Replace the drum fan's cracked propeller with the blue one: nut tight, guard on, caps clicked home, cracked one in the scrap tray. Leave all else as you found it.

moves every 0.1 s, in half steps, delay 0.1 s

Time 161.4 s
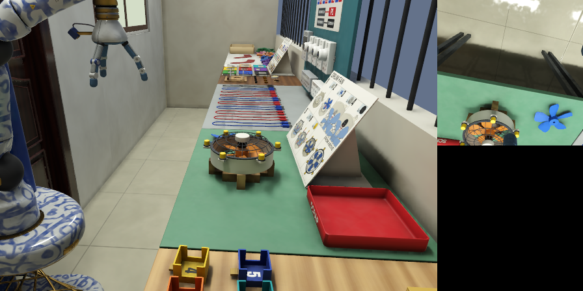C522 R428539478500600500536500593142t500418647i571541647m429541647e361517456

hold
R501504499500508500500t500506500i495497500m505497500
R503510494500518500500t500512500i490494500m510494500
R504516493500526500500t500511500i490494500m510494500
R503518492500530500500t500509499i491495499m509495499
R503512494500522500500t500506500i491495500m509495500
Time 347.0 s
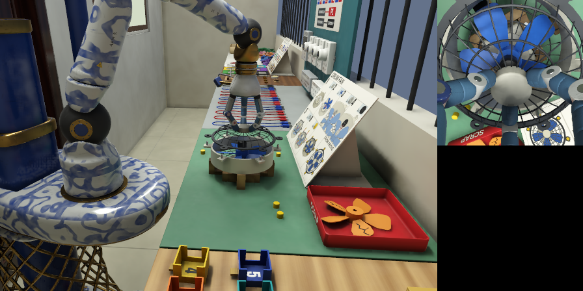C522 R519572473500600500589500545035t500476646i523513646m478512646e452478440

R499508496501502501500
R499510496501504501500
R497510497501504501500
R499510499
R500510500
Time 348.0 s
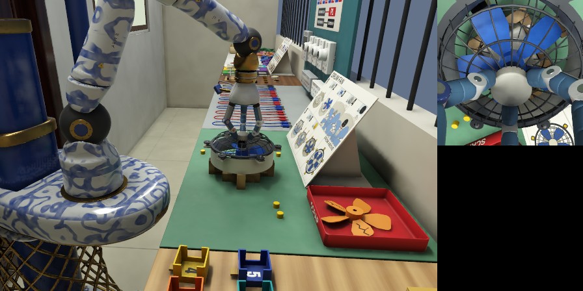C522 R519578473499600501590501543035t500476646i523513646m478512646e454479440

R500510500
R500506500i479489490m522489489
R500498500
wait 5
Ri480490490m520490490
R500500500t500507497i490495496m510495496
Rt500499500i500500501m500500501
Ri501500500m499500500
Rt500498500i501501500m499501500
Ri501501499m499501499
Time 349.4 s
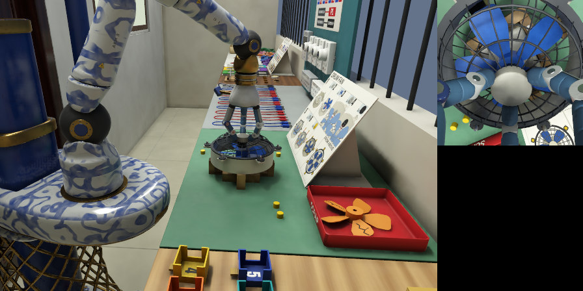C522 R519579473499600501590501543040t500473646i525514646m476514646e454479440

Rt500497500i503501500m498502500
Ri503502500m497502500
Ri502501500
Ri500500499
Ri499500500m498501500
R500486500500498500500
R499462501500494500500i501500500
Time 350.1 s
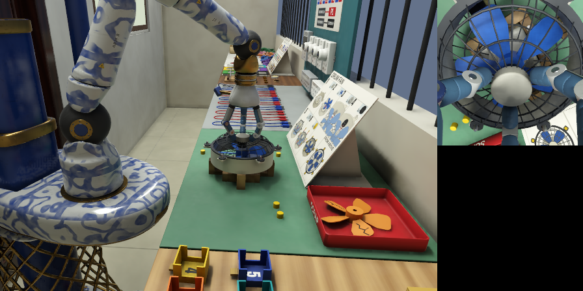C522 R519578473499600501590501543045t500471647i526516646m473516646e454479440

R487452515500480500500t500506500i496497500m505497500
R471458534500462500500t500511500i491495500m510495500
R460472551499450501500i490495500m510495500
R451484559499444501500t500505500i496498500m506497500
R447498563500444500500t500502500i496497500m504497500
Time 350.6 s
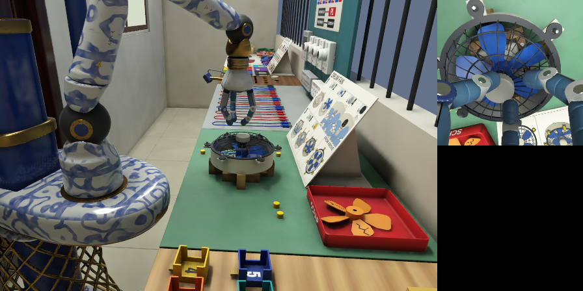C522 R511569482499600500570501571025t500481647i518511646m482511646e448477440

R447508563500444500500t500502499i498498499m502498499
R449518562500444500500t500508497i491494496m508495496
R451524562501442501500t500501499i498499499m502499499
R451532559501442501500t500505498i492496497m508496497
R453540555500444500500t500496502i503502502m498502502
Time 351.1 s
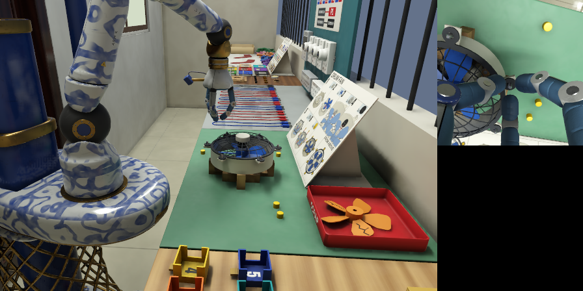C522 R498574499499600499525501597014t500485645i513507644m487507644e448477444

R457548551501446499500t500502500i498499500m502499500
R463556545503444500500t500496502i504502503m496502503
R471564537501444501500
R479572527503444500500
R487570515501454499500
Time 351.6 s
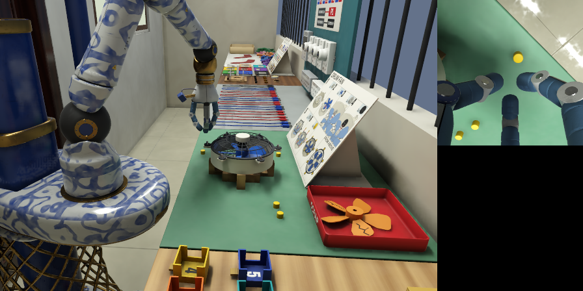C522 R489590510499600499474501597018t500483647i515508647m485509647e456482451

R493560507501468499500i501501500
R499540501500482500500
R499516499
hold
hold
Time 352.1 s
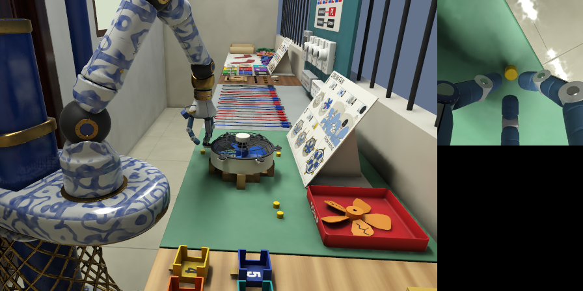C522 R488599511500600499459501591020t500482647i516509647m485509647e461485454

R500502500
R501520501
R501536501503500500500
R500538500
R499528499
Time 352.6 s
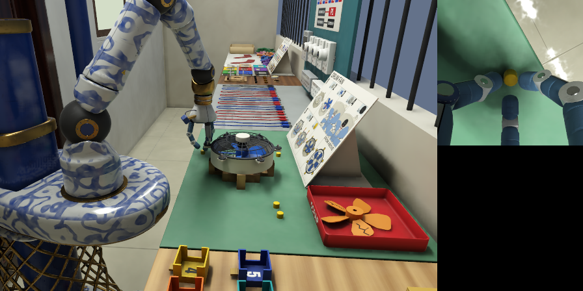C522 R488605511500600500459499591020t500482647i516509647m485509647e464487456

R500516500
hold
hold
Rt500503500i497498500m503498500
Rt500505500i495497500m505497500
Rt500505500
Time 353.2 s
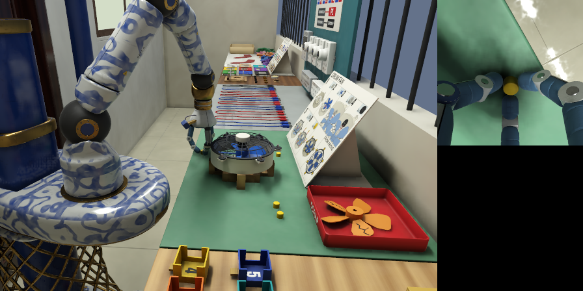C522 R488607511500600501459499591015t500485647i514508647m487508647e465488456

Rt500505500i495497500m505497500
Rt500503498i495497497m505497497
Rt500507496i490494494m510494494
Rt500511493i485492490m514492490
Rt500511494i486492491
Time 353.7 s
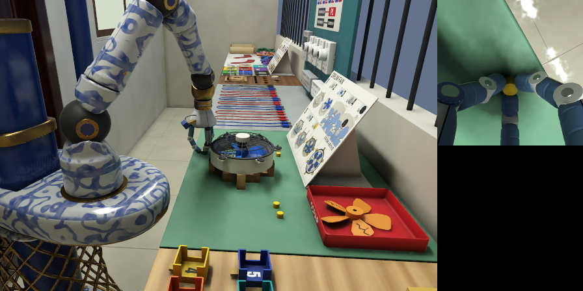C522 R488607511500600501459499591011t500486646i512507647m489506647e465488456

hold
Rt500510495
hold
hold
R500478500
R500456497
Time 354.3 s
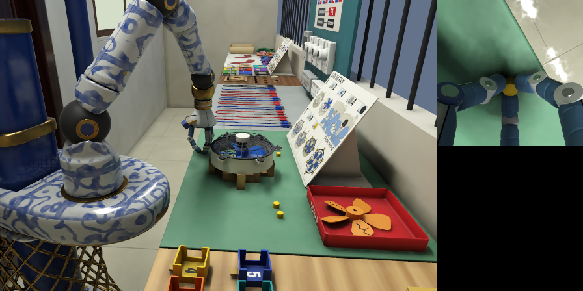C522 R488607511500600501459499591011t500487646i512507646m489506646e464487456

R502430490
R503414480
R506406460
R508410442
R511422428
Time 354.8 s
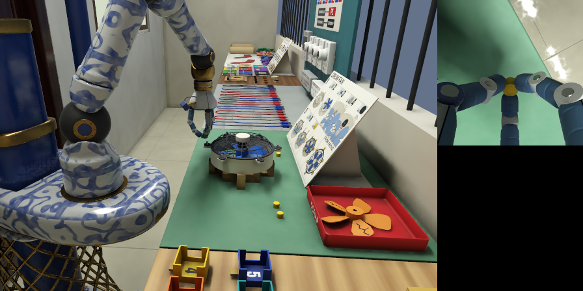C522 R489586505500600501459499591011t500487646i512507646m489506646e451478445

R514432417
R516446408
R516460405
R513482420
R509502438
